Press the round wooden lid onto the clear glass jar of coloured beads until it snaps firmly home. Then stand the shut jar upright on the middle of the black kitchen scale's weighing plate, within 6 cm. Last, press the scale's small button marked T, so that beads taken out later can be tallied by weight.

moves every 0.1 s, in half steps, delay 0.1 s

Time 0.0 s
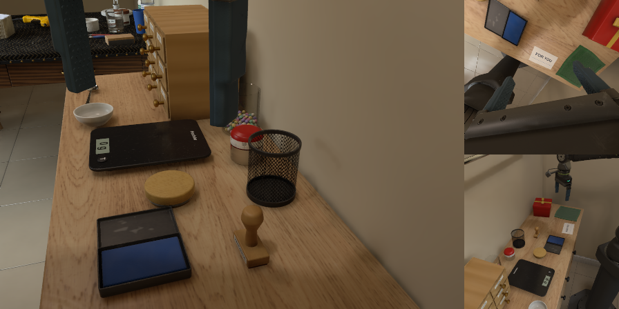C530 R486527313500600500588500453110

hold
R496506515501502498500
R491518536502506497500
R486530559505512496500
R480538577506516495500
R477542588506516495500
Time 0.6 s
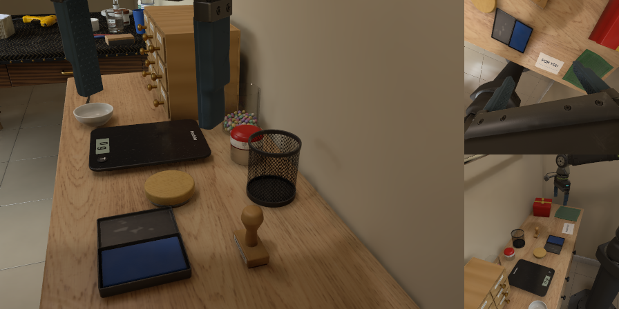C530 R483532322502600502585499447110

R477544588506516495500
R478544589508516493500
R477544590509516494500
R476544592509516494500
R478544589508516493500
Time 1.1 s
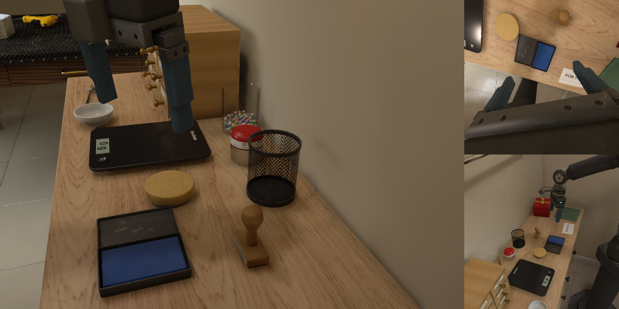C530 R477544347509599508576498435110

R480546587508516493500
R481550586509516494500
R484558581509516494500
R492568574508518493500
R500570557508518493500
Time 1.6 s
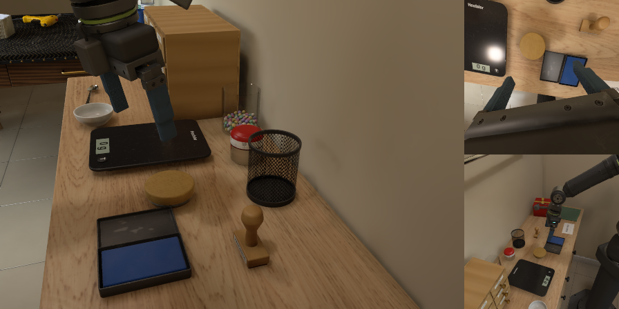C530 R472558370517598512564499423110

R505562536509516494500
R507542518505510496500
hold
R502502501
hold
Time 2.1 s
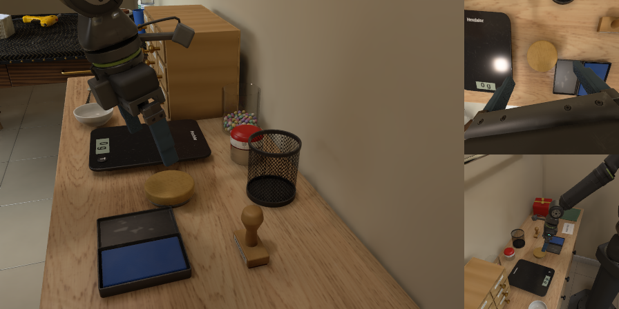C530 R472570377521597514556500417110

R500500500501500498488
R506518502
R512544507
R517564510
R517576510
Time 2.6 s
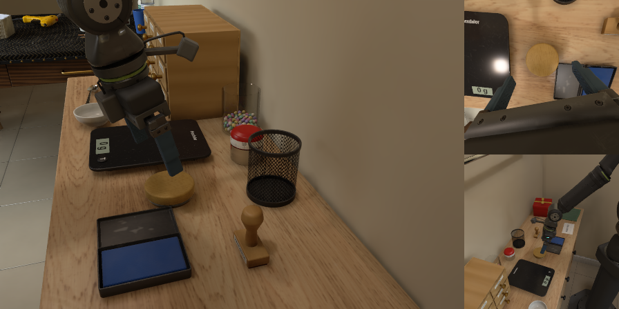C530 R474576378522597515556500417098

R516572509
R511552508
R506530505
hold
hold
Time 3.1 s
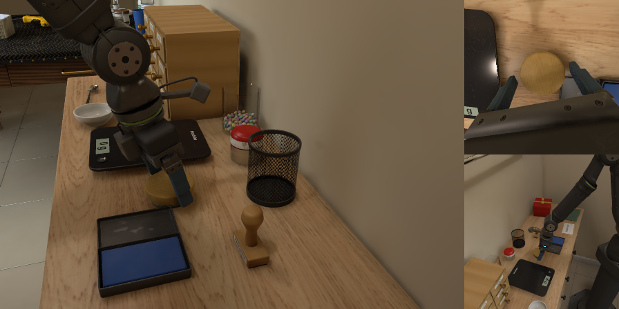C530 R477591381522597515556500417098

R500498500500500500460
R500500500500500500460
R500500500500500500460
hold
R500500500500500500460
R500500500500500500490
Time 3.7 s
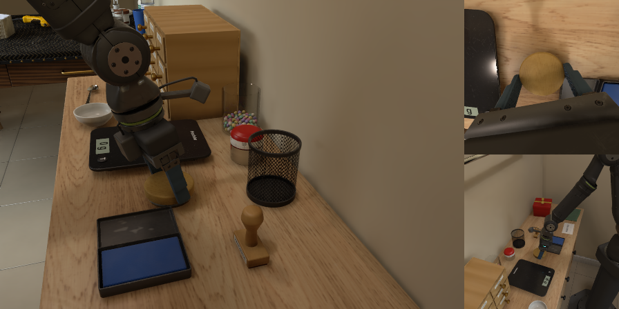C530 R477591381522596515556500417078

R500500500500500500490
R500500500500500500490
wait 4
R500476503500502500500
R504450505500504500500
R508428513500504500500
R512414521500506500500
R515412534499508502500
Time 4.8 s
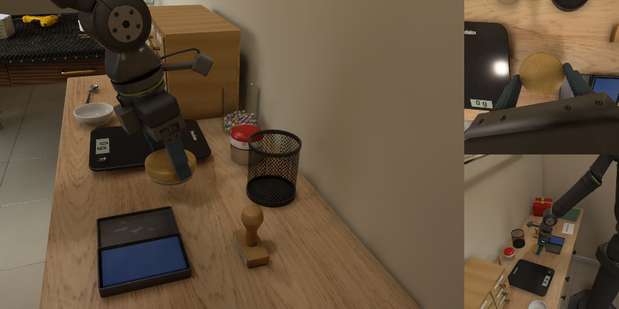C530 R479578383522596514554500416078

R522422547499508502500
R532436561500508500500
R536452572502506501500
R540468580502506501500
R541480586501506498500
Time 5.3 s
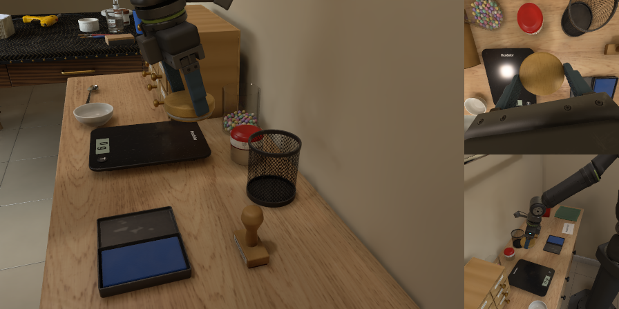C530 R486560398522597512548500412078

R541486588501506498500
R544486588500506500500
R544488585500506500500
R541492586501506498500
R541494588501504498500
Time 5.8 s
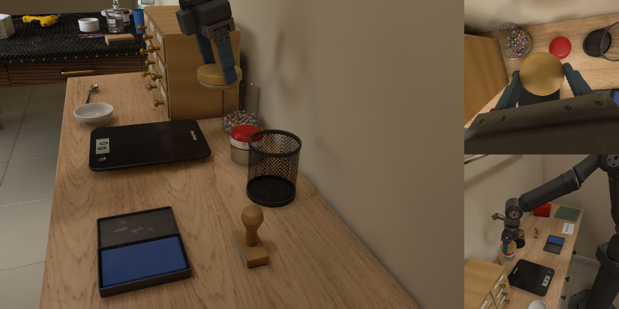C530 R498556423523597511542500409078

R542496581
R536500572
R526502555
R514502528
hold
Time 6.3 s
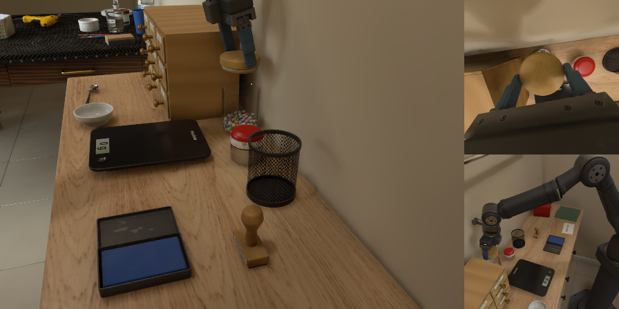C530 R507556442523597510541500409078

hold
hold
R502522501
R503544500
R503548500
R500542500
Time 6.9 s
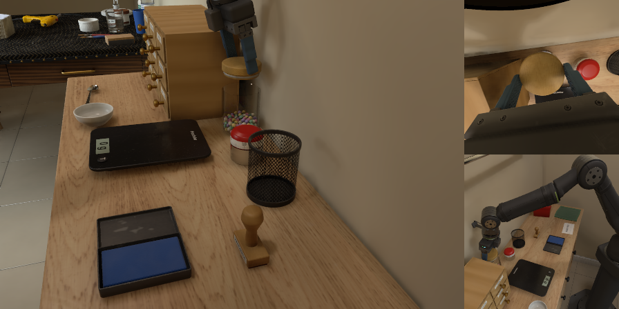C530 R508561442523597510541500409078

R500532500
R500522500
R500518500
R500518500
R500516500
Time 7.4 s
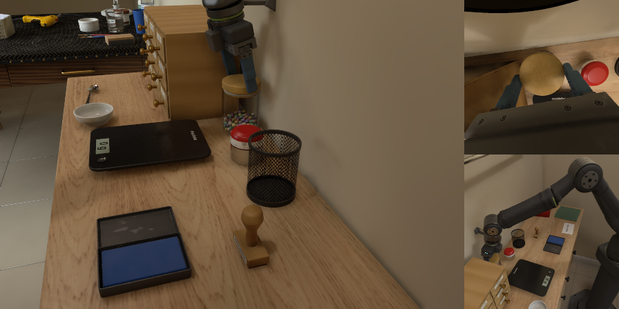C530 R508569442524597511541500409078

R500520500
R500520500
hold
hold
R500508500
R500498500
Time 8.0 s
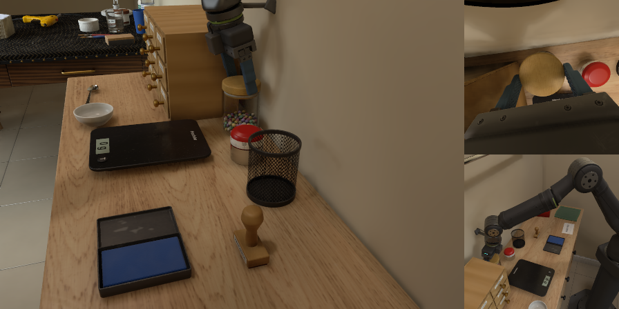C530 R508570442524596511541500409078

R500486500
R500472500
R500468500
R500470500
R500482500
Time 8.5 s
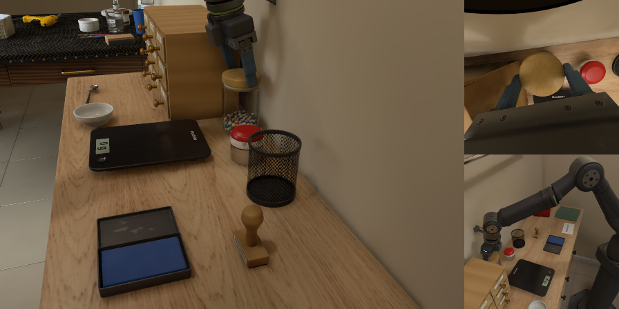C530 R508565442524597511541500409078

R500494500
hold
hold
R500514500
R500526500
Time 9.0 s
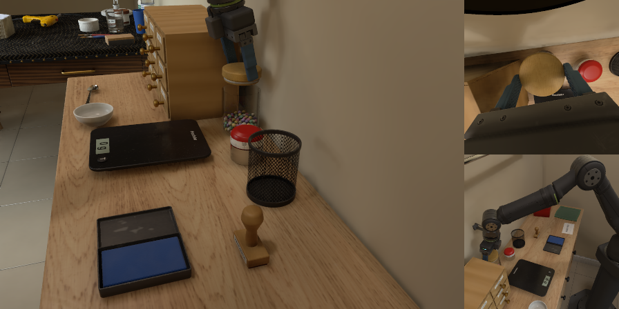C530 R508563442524597511541500409078

R500528500
R500520500
R500516500
R500516500500500500514
hold
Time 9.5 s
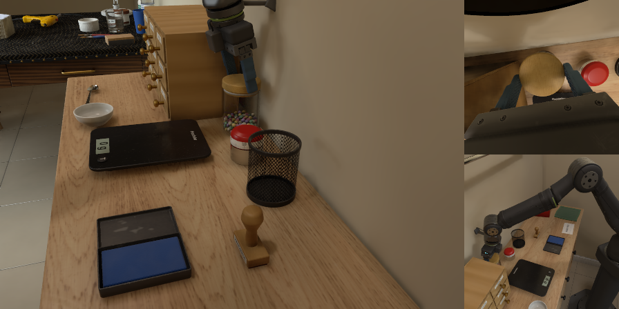C530 R508569442524597511541500409078

hold
R500502500
R500496500
R502472501
R503450502
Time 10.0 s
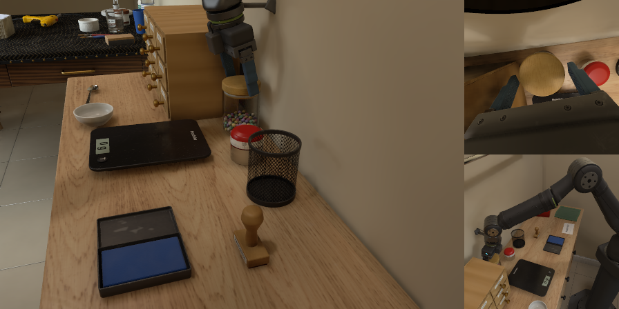C530 R508569442524597511541500409092

R503462502
R502488501
hold
R500500500500500500460
R500500500500500500460
R500500500500500500460
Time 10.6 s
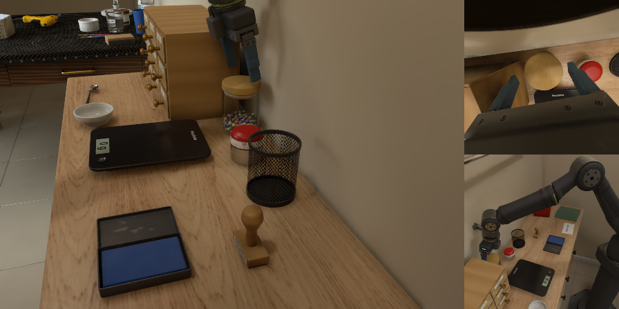C530 R508563442524597511541500409092

R500500500500500500460
R500500500500500500460
R500500500500500500460
R500500500500500500460
R500500500500500500460
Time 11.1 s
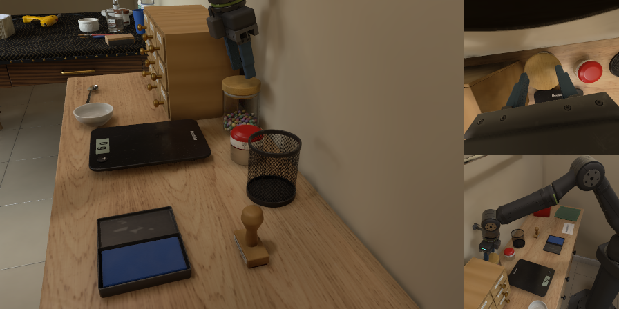C530 R508563442524597511541500409029

hold
hold
hold
hold
hold
